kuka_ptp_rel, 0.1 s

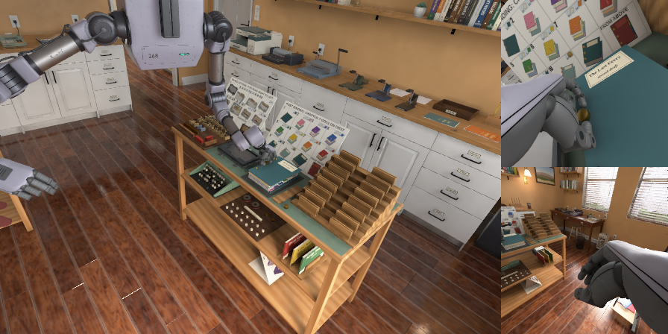R joints 5 65 81 117 -77 -41, 420 -479 307, -19 49 -85, 81 57 15, 14, tips 15 32 125, 22 62 125, 5 61 126, -11 40 66, -27 37 60. L joints -16 4 92 -31 -89 112, 265 404 49, 1 0 -100, 29 -96 1, 13, tips 16 -26 108, 23 -66 109, 5 -43 74, -11 -40 66, -27 -37 59. Torso joints 628. Base. Camera 1247 -357 867, -68 46 -56, 51 86 8

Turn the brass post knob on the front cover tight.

R: PTP_REL {A1 -0.05, A2 0.02, A3 0.03, A4 0.03, A5 0.04, A6 0.00}
R: GRIP(13.9)
L: PTP_REL {A1 0.68, A2 0.23, A3 -0.37, A4 1.26, A5 -1.70, A6 2.78}
L: GRIP(15.1)
L: SET_thumb({thumb_x 0.0, thumb_y -2.1, thumb_z -0.7})
L: SET_index({index_x 0.0, index_y 2.7, index_z -0.4})
